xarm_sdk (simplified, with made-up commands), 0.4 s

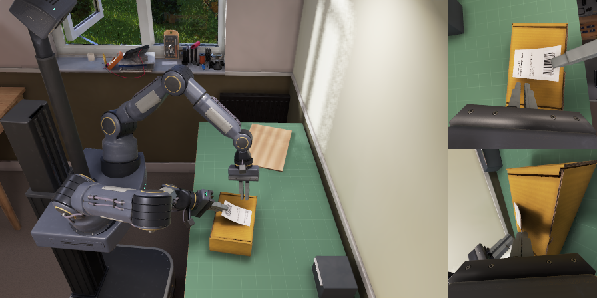R 507 -41 113, 84 27 -47, -50 4 -87, 0. L 581 16 124, 10 -35 -93, -99 8 -13, 7. Base. Camera 559 -904 1078, -5 78 -62, 100 8 2
right.set_servo_cartesian([506.9, -41.4, 112.9, -118.6, 9.5, -77.3])
right.set_gripper_position(2)
left.set_servo_cartesian([581.0, 15.8, 123.9, -172.0, -20.0, -97.2])
left.set_gripper_position(54)
base.move(0.0, 0.0, 0.0)

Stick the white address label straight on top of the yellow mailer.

right.set_servo_cartesian([501.8, -40.3, 95.2, -118.6, 9.5, -77.3])
left.set_servo_cartesian([585.8, -42.9, 98.4, -171.8, -20.1, -97.2])
left.set_gripper_position(65)
